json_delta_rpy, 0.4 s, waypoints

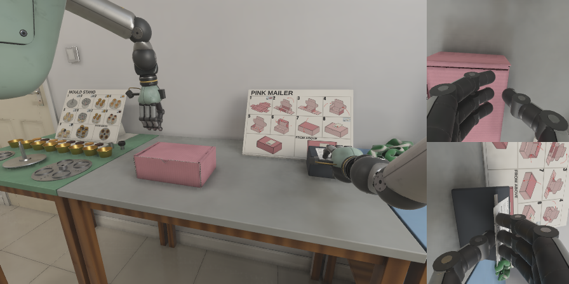R 681 -433 860, 96 14 -25, 25 4 97, 0, tips 0 -9 144, 23 6 146, 0 6 146, -23 6 146. L 626 168 941, 11 0 -99, 99 6 11, 9, tips 0 14 145, 23 -12 146, 0 -12 146, -23 -12 147. Base. Camera -16 -313 1121, 88 35 -31, 36 -93 -2

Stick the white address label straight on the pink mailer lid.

{"right": {"position": {"x": 8.3, "y": 0.1, "z": 27.2}, "rotation": {"roll": -0.6, "pitch": 4.1, "yaw": 0.0}, "thumb": {"thumb_x": 0.0, "thumb_y": 6.2, "thumb_z": -2.9}, "index": {"index_x": 0.0, "index_y": -3.8, "index_z": -1.7}, "middle": {"middle_x": 0.0, "middle_y": -2.8, "middle_z": -1.0}, "ring": {"ring_x": 0.0, "ring_y": -4.1, "ring_z": -1.9}}, "left": {"position": {"x": 0.0, "y": 0.0, "z": 0.1}, "rotation": {"roll": 0.0, "pitch": 0.1, "yaw": 0.0}, "grip": 0.08, "thumb": {"thumb_x": 0.0, "thumb_y": 0.1, "thumb_z": 0.0}, "index": {"index_x": 0.0, "index_y": -0.4, "index_z": 0.1}, "middle": {"middle_x": 0.0, "middle_y": -0.4, "middle_z": 0.1}, "ring": {"ring_x": 0.0, "ring_y": -0.4, "ring_z": 0.1}}, "base": {"forward": -0.2, "left": 0.0, "turn_left": 0.0}}
